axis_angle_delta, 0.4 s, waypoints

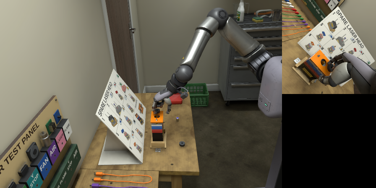R 529 -75 155, 0 0 -100, 99 -14 0, 25, tips 13 15 104, 13 70 106, 5 37 62, -9 34 56. Base. Camera 586 770 734, 3 -87 -49, -100 2 -10

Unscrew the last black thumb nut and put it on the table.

position: -1.4 -2.5 0.0; rotation: -0.17 0.81 -0.56 0.1; gripper: 2.0; thumb: 0.0 0.0 0.0; index: 0.0 -1.0 -0.1; middle: 0.0 -0.1 0.0; ring: 0.0 0.0 0.0
base: 0.0 0.0 0.0
